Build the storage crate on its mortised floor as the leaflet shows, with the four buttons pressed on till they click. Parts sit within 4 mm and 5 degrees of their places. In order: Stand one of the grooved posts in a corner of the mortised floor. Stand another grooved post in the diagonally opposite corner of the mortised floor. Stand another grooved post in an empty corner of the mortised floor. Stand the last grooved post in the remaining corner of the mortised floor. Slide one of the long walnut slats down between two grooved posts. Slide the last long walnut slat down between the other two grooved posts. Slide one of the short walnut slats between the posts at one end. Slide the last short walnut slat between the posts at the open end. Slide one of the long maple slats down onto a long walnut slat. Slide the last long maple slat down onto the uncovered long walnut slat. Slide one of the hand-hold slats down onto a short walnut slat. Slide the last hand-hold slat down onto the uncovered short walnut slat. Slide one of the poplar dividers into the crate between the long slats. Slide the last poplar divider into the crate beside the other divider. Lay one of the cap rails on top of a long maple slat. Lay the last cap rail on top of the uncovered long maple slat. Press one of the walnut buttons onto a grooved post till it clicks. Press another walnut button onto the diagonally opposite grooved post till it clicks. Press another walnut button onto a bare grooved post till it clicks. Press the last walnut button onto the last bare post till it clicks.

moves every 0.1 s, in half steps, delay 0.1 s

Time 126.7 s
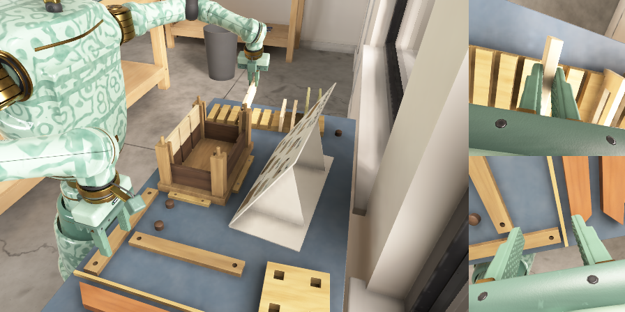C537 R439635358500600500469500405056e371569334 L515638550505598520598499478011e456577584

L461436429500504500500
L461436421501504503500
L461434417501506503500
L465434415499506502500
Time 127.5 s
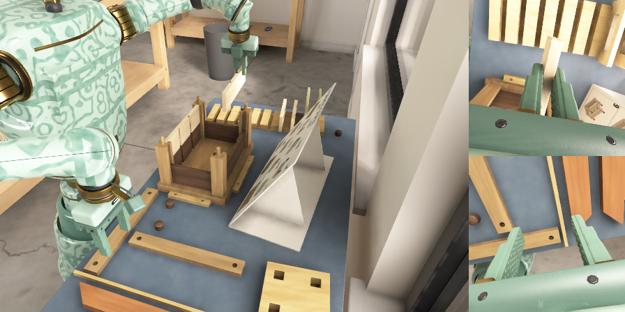C537 R439635358500600500469500405056e372569334 L502613516506598520596499471011e466562570

L497448402500504500500
L500454399
L502464396
L505474395
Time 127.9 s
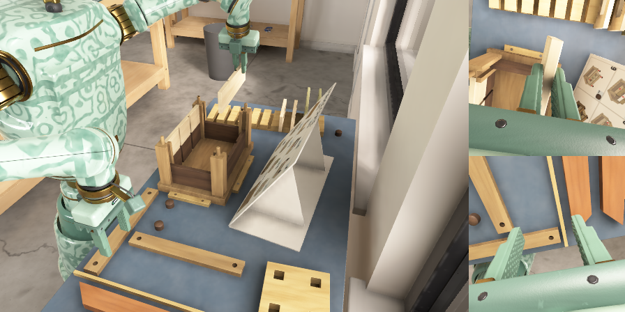C537 R439635358500600500469500405056e372569334 L502603495506598520595500470011e473553552

L502492396
L500510402
L498532427
L498544456
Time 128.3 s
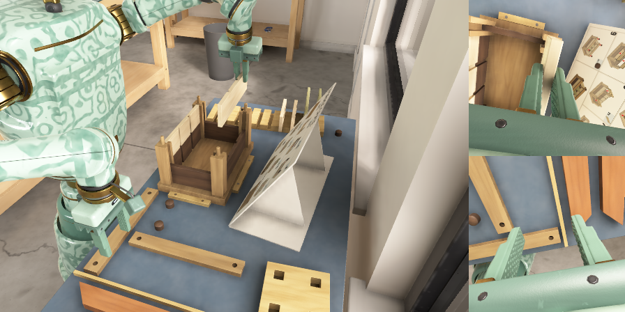C537 R439635358500600500469500405056e372569334 L503604477506598520595501470011e476552536

L498540482
L501526496
L500512500
hold
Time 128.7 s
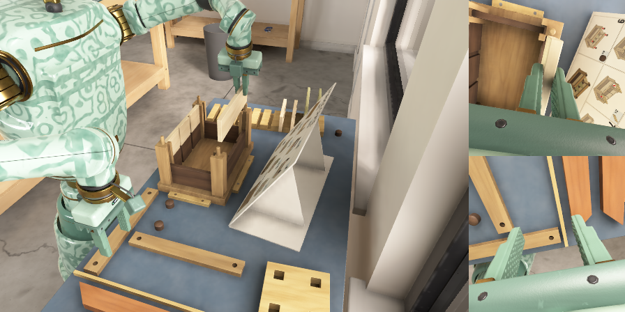C537 R439635358500600500469500405056e371569334 L503611473506598520595500470011e478556531

hold
hold
L498510499498500499500
L497522498
L497530498497502501500
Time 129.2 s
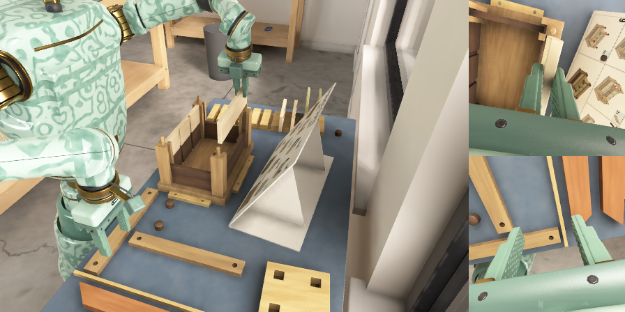C537 R439635358500600500469500405056e371569334 L503613473507598519595499470011e478557531

L498530499
L500526500
L499520502
L497514501
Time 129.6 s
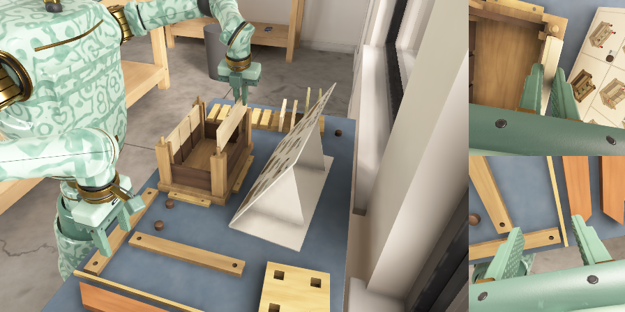C537 R439635358500600500469500405056e371569334 L503619473506598518595500469011e479561532

L497508501
hold
L500500500
hold
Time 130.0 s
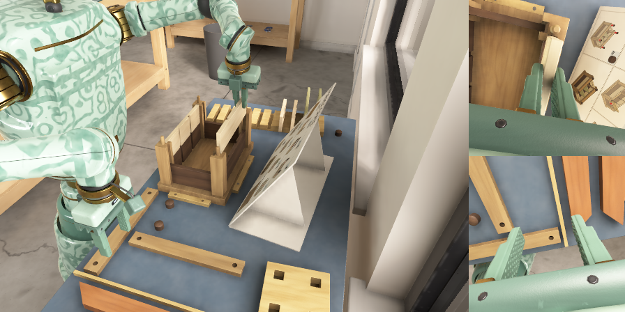C537 R439635358500600500469500405056e371569334 L502620473507598518595499469011e479563532

hold
L497514501
L497532501
L499550502
